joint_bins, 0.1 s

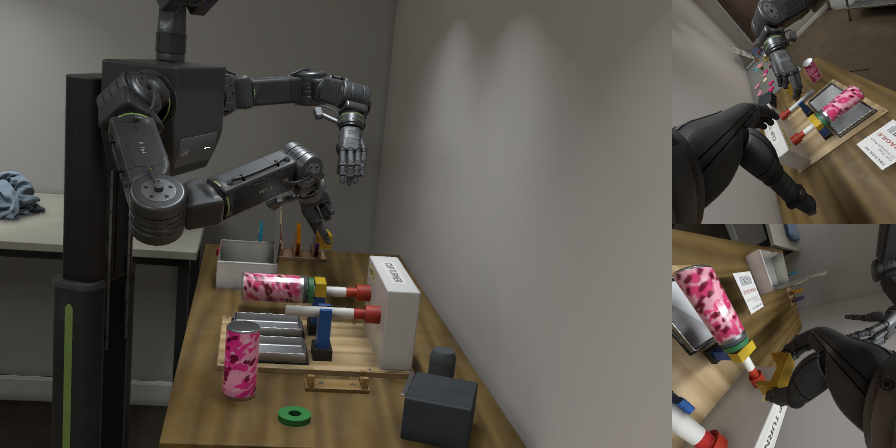R joints 44 47 -49 119 84 -65 -69, 446 -75 240, 45 20 -87, -42 91 0, 45, tips 11 11 104, 19 69 105, 4 69 105, -8 36 47, -18 35 43. L joints 100 64 -96 123 105 -55 -13, 422 141 330, -4 -1 -100, -34 94 1, 81, tips 12 21 98, 18 -99 98, 3 -100 100, -11 -100 96, -23 -96 80. Torso joints 840. Base. Camera 844 -1643 624, -23 95 -22, 96 25 9

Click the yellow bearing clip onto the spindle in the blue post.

122 133 130 119 134 132 115 97 128 128 128 128 128 128 128 128 128 128 128 128 128 128 128 128 128 128 128 128 128 128 255 128 128 128 128 128 128 128 128 128 128 128 128 128 128 128 128 128 128 128
